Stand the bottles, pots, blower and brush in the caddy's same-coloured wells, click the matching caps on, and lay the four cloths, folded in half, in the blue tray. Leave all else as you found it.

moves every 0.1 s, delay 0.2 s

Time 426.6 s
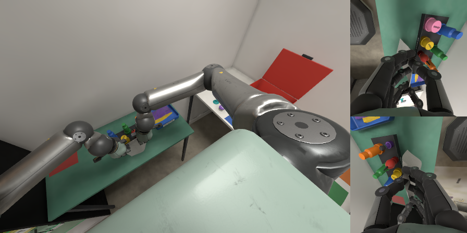C555 R454658327473595517548529417000t500491645i523495644m500507649r477499645e536575349 L431658312495595532445471578000t500508646i523505645m500492649r477502645e380590242

R509490510499500499500 L509490510499500499500e503481517
R506492506 L506493506e502485512
R503495503 L503495503e501490507
R502498501 L502497501
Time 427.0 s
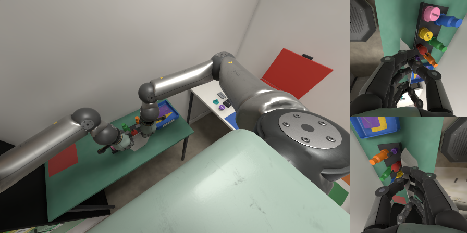C555 R459653333474595515549526417000t500491645i523495644m500507649r477499645e542567352 L436652318497595530444474579000t500508646i523505645m500492649r477502645e382580252

hold
hold
hold
hold
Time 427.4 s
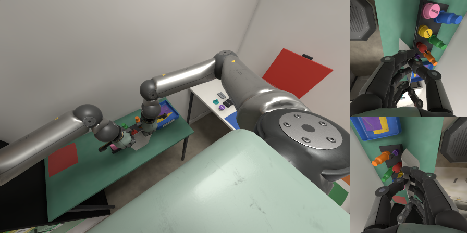C555 R460651334474596514549526417000t500491645i523495644m500507649r477499645e544566352 L437651319497596529444474579000t500508646i523505645m500492649r477502645e383578254

L499499498
L499500498
hold
hold
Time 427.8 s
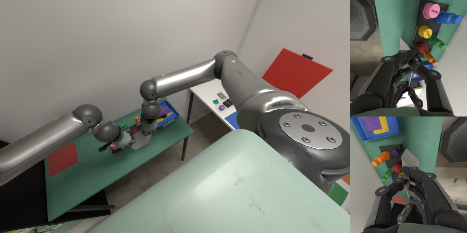C555 R460652334474596514549526417000t500491645i523495644m500507649r477499645e543566352 L437651319497596529444474579000t500508646i523505645m500492649r477502645e382578254

hold
hold
hold
hold
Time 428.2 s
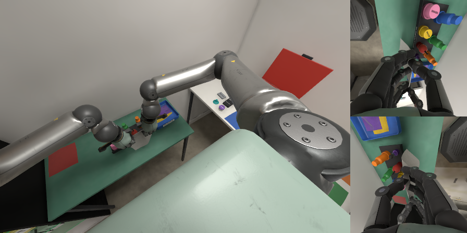C555 R460652334475596514549526417000t500491645i523495644m500507649r477499645e543566352 L437651319497596529444474579000t500508646i523505645m500492649r477502645e382578254

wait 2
B501498500
B504491500
L500499499 B510480500
B516468500
B520458499
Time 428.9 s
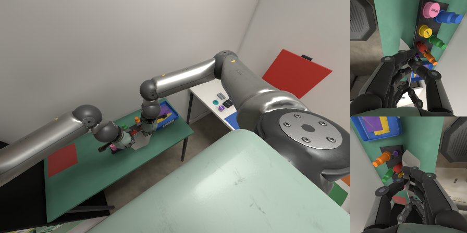C555 R460651335475596515549526417000t500491645i523495644m500507649r477499645e544566353 L437651320497595530444474579000t500508646i523505645m500492649r477502645e383578254

B524450499
B527446499
B528443499
B527445499
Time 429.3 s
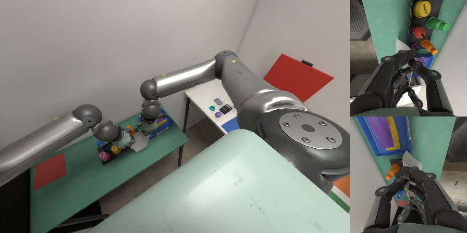C555 R460652335475596514549526417000t500491645i523495644m500507649r477500645e542566349 L437652319497596529444474579000t500508646i523505645m500492649r477502645e381578251

B525447500
B522454500
B519461499
R499498497 B514472499
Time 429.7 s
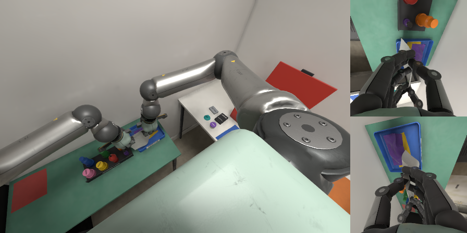C555 R460652334474596514549526417000t500491645i523495644m500507649r477500645e542566349 L436651318497596529444474579000t500508646i523505645m500492649r477502645e380578250

B508483500
hold
hold
hold
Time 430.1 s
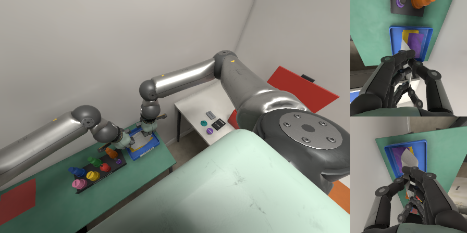C555 R459652333474596514549526417000t500491645i523495644m500507649r477500645e542566350 L436651318497596529444474579000t500508646i523505645m500492649r477502645e381578251

hold
hold
hold
hold
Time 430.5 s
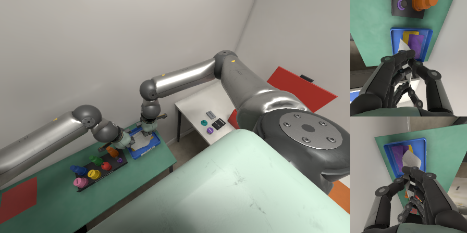C555 R460651334475596515549526417000t500491645i523495644m500507649r477500645e544566353 L437651319497595530444474579000t500508646i523505645m500492649r477502645e383578254

hold
hold
hold
hold
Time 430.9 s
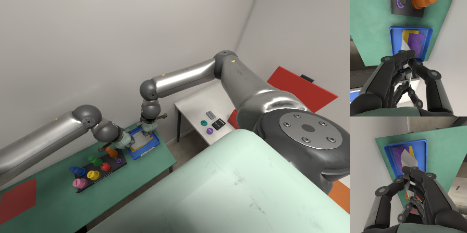C555 R460652334474596514549526417000t500491645i523495644m500507649r477500645e543566352 L436651319497596529444474579000t500508646i523505645m500492649r477502645e382578253

hold
hold
hold
hold
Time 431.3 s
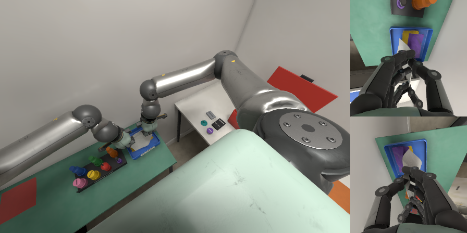C555 R460651334475596514549526417000t500491645i523495644m500507649r477500645e543566352 L436651319497596529444474579000t500508646i523505645m500492649r477502645e382578254

hold
hold
hold
hold
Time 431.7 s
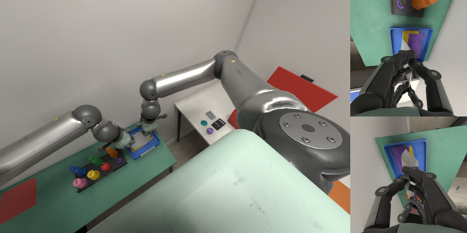C555 R460651334475596514549526417000t500491645i523495644m500507649r477500645e543566352 L436651319497596529444474579000t500508646i523505645m500492649r477502645e382578254

hold
hold
hold
hold
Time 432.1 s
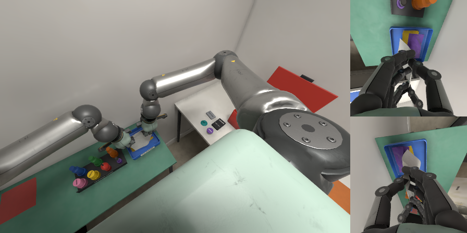C555 R460651334474596514549526417000t500491645i523495644m500507649r477500645e543566352 L436651319497596529444474579000t500508646i523505645m500492649r477502645e382578254

hold
hold
hold
hold
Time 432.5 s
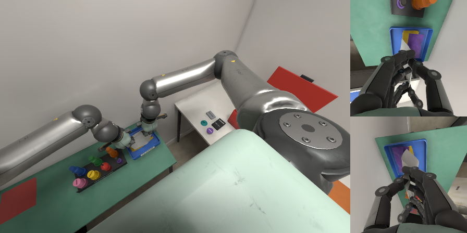C555 R460651334474596514549526417000t500491645i523495644m500507649r477500645e543566352 L436651319497596529444474579000t500508646i523505645m500492649r477502645e382578254

hold
hold
R498498502 L498499502
R495497505500500499500 L495498505499500500500e499490504
R492497508 L493497509e498483506
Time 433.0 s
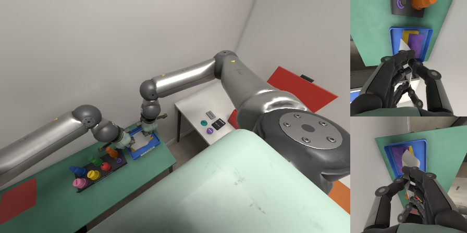C555 R460651334475596514549526417000t500491645i523495644m500507649r477500645e543566352 L436651319497596529444474579000t500508646i523505645m500492649r477502645e382578254

R490497510499499499500 L491496511499500500500e499479508
R490496511499499499500 L491496510498500500500e499481507
R490495511500500498500 L491496511e500481507
R491496511500500498500 L491496511499500500500e501481507
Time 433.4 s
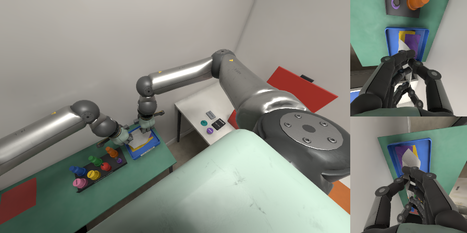C555 R457651338476596514550524417000t500491645i523495644m500507649r477500645e541565352 L434651323497596528444475579000t500508646i523505645m500492649r477502645e382572256

R490496510 L490496511499500500500e501480507
R490496510500500499500 L491496510498500500500e502482507
R490496510t500509496 L491496511e504488507
R491496510500499499500 L491496511499500500500
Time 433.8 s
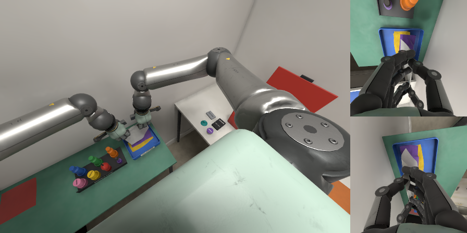C555 R452649344478597513551523417000t500491645i523495644m500507649r477500645e537564352 L429649329497597525444477580000t500508646i523505645m500492649r477502645e382563259

R492497510499499499500 L492498509
R493498508499500499500 L493499508499500500500
R494500505 L495500506499501499500
R495501505500500499500 L496500505499501499500
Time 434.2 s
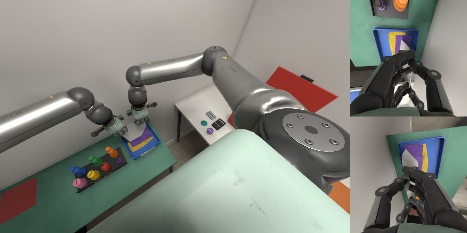C555 R448648349480597512552521417000t500491645i523495644m500507649r477500645e533562352 L425648333497597524444479580000t500508646i523505645m500491649r477502645e383560261

R496501505499500499500 L495501505
R496501504 L496501504499500499500
R496503504499500500500 L496502504
R497505503499500499500 L497504503499500500500
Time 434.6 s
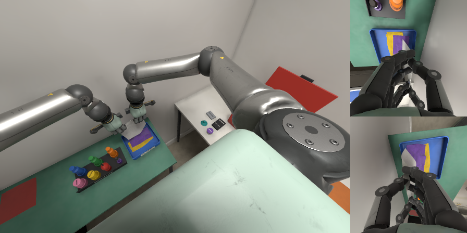C555 R446649351481598511552519417000t500491645i523495644m500507649r477500645e530562352 L423649336498598522445480581000t500508646i523505645m500491649r477502645e384560262

R499505501499500499500 L499506500499500500500
R501506498 L501506498
R502506496 L502506496499500499500
R503506496 L503506495
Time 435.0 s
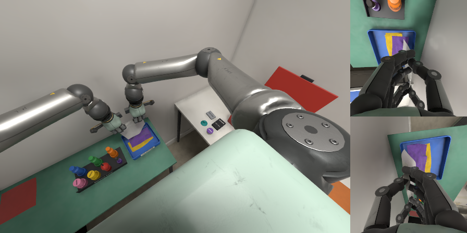C555 R445651352482598509552517417000t500491645i523495644m500507649r477500645e528563351 L422651337499598520444483581000t500508646i523505645m500491649r477502645e386560263

R503505496499500499500 L503506496
R504506495 L503506495
R504505495 L503505495
R504504494 L504504494499500500500
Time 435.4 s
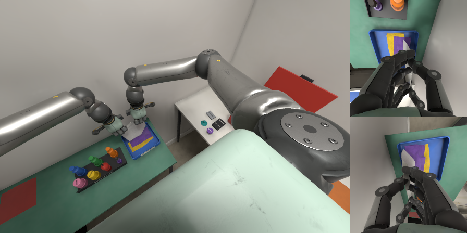C555 R446654351483598508553516416000t500491645i523495644m500507649r477500645e529565351 L423654336500598519444484582000t500508646i523505645m500491649r477502645e386562263

R505503493499500500500 L505504493499500499500
R506503492 L506503491
R506502492499499499500 L506502491
R506501491 L506501491499500500500
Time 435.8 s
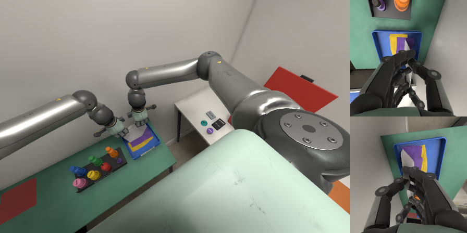C555 R447656349483598507553515416000t500491645i523495644m500507649r477500645e530566351 L425656334500598518444485582000t500508646i523505645m500491649r477502645e386564262

R506502491499500499500 L505502491
R507502491 L506502492499500499500
R507502491499500500500 L506502492499500499500
R506503491499500499500 L507502491499500499500
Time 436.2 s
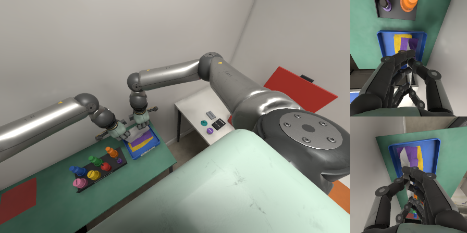C555 R450658345484599506553513416000t500491645i523495644m500507649r477500645e531567351 L427658330501598517444486582000t500508646i523505645m500491649r477502645e385565262

R506503491499500499500 L507503490499500499500
R507504491499499499500 L507504490499500499500
R507505492499499499500 L507505490498500499500
R507505491499499499500 L507506491
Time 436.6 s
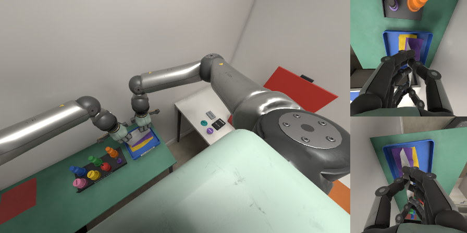C555 R453659342485599504554511416000t500491645i523495644m500507649r477500645e532568351 L430659327502599516444488582000t500508646i523505645m500491649r477502645e385566261

R507505491498499499500 L507506491499500499500
R507506491 L507505491499499499500
R506506491 L507505491
R506506491499499499500 L507506491499500499500
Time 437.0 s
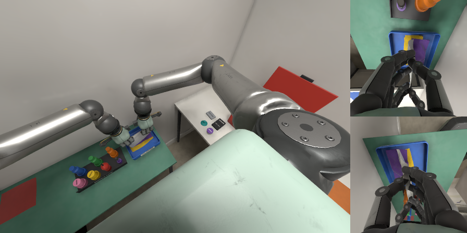C555 R456662338487599502555509417000t500492645i523495644m500507649r477500645e534570351 L433662323504599514444491582000t500508646i523505645m500491649r477502645e385568261

R506506492 L506507491499500499500
R506507492499500499500 L506507491499500499500
R506507492499500499500 L506507491499500499500
R506507492 L506507491
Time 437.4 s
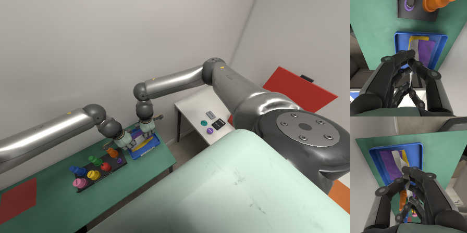C555 R458664336487599500556507417000t500492645i523495644m500507649r477500645e535572350 L435665320505599512443493582000t500508646i523505645m500491649r477502645e385571260

R506507492499499500500 L506507492499500500500
R506508492 L506507492499500500500
R506508492499500499500 L506508492499500499500
R506508492499500499500 L506508492499499499500
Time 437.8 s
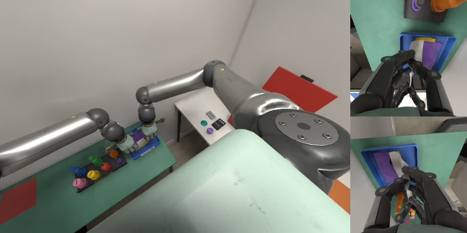C555 R461668332488599499557505418000t500492645i523495644m500507649r477500645e536574350 L438669317506599511443494582000t500508646i523505645m500491649r477502645e386573260

R505507492499499499500 L505508492499499499500
R505507493499499499500 L505508492499500499500
R506508492 L505508491e502502501
R506508492499500499500 L506507492499500500500e502501502
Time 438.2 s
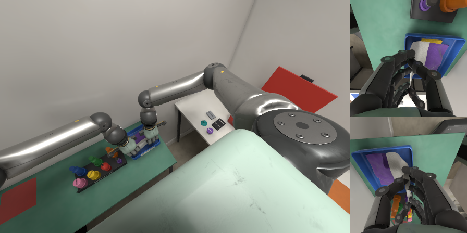C555 R463672329490599497557503418000t500492645i523495644m500507649r477500645e537576349 L441672314507599509442497582000t500508646i523505645m500491649r477502645e386576259

R506508492 L506507492499500499500e503505501
R505508493499500500500 L506508492499500499500
R505507493499500500500 L505508492
R505506493499500499500 L505506493499500500500
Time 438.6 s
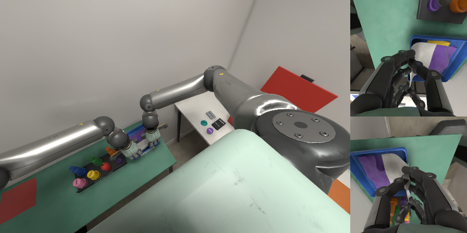C555 R465676326491599496557502418000t500492645i523495644m500507649r477500645e537578348 L443676310508599507443499582000t500508646i523505645m500491649r477502645e387577259

R504505494 L504504495
L502502497
hold
hold
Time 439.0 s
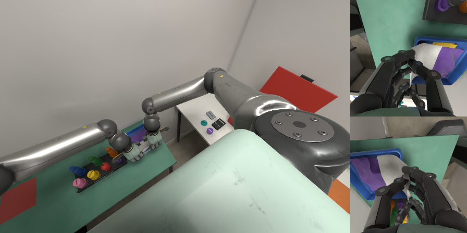C555 R467679324492599494557500418000t500492645i523495644m500507649r477500645e538580348 L445679308508599506442500582000t500508646i523505645m500491649r477502645e388579259

hold
R498500503498499499500 L498500502498500498500
R497500506497500497500 L497501506496501497500
R495501508496500496500 L496501509495501497500
R495501509495500496500e484495500 L495501509495501497500
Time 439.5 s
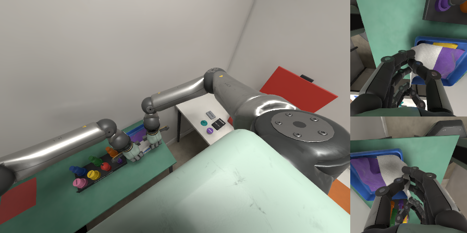C555 R467679325492599493558499418000t500492645i523495644m500507649r477500645e538580348 L444679309509599505443501582000t500508646i523505645m500491649r477502645e388580259

R495501509495500495500 L494501509494501497500
R495502508495500495500 L495502509494502497500
R495503507496500496500 L495503508495501498500
R495504508497500497500 L496504508497500498500
